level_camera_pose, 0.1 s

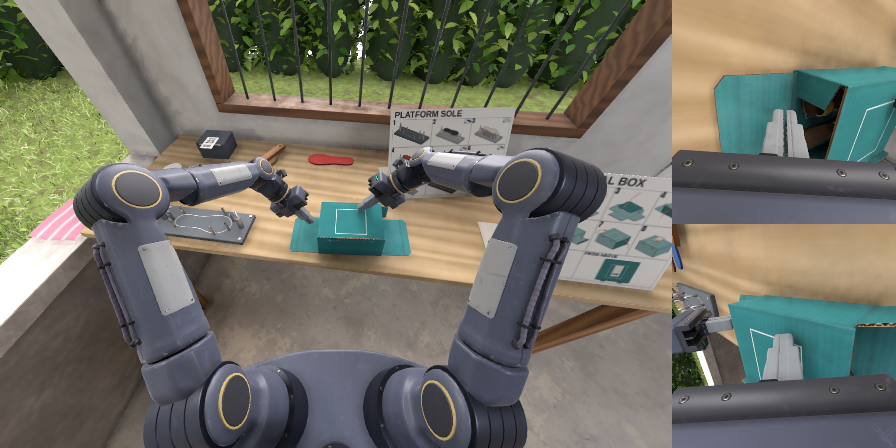R 82 543 514, -68 73 4, 73 68 -3, 0. L -86 593 505, 56 83 -2, 82 -57 -3, 2. Base. Head 0 51. Camera 634, 0 77 63, 100 0 0
R520636379432573504573568497000 L478648376556583498582443497002 B500500500 E500500

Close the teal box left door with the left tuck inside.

R520638378433574503574567497000 L475649374544590498590456496022 E499500
